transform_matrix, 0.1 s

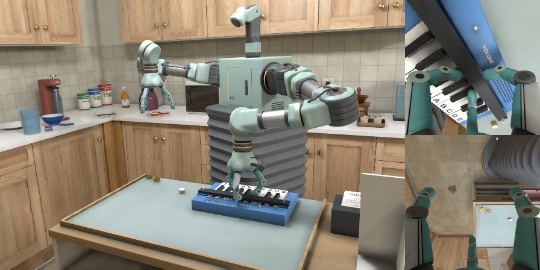R 374 -252 277, 0 0 -100, 0 100 0, 142, tips 0 -82 147, 71 41 147, -71 41 147. L 363 327 53, 5 4 -100, 86 50 6, 44, tips 0 30 133, 26 -15 132, -26 -15 132. Base. Camera 1024 1130 505, -53 -82 -23, -83 55 -4
right matrix: -1.000 0.000 -0.003 0.374 0.000 1.000 0.002 -0.252 0.003 0.002 -1.000 0.277; gripper: 0.142; thumb: 0.000 -0.082 0.147; index: 0.071 0.041 0.147; middle: -0.071 0.041 0.147
left matrix: -0.502 0.863 0.050 0.363 0.865 0.501 0.042 0.327 0.012 0.064 -0.998 0.053; gripper: 0.044; thumb: 0.000 0.030 0.133; index: 0.026 -0.015 0.132; middle: -0.026 -0.015 0.132
base: 0.000 0.000 0.000

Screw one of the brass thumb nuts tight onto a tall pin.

right matrix: -1.000 0.000 -0.003 0.375 0.000 1.000 0.002 -0.252 0.003 0.002 -1.000 0.277
left matrix: -0.502 0.863 0.050 0.364 0.865 0.500 0.042 0.322 0.012 0.065 -0.998 0.059; gripper: 0.043; thumb: 0.000 0.028 0.133; index: 0.024 -0.014 0.132; middle: -0.024 -0.014 0.132
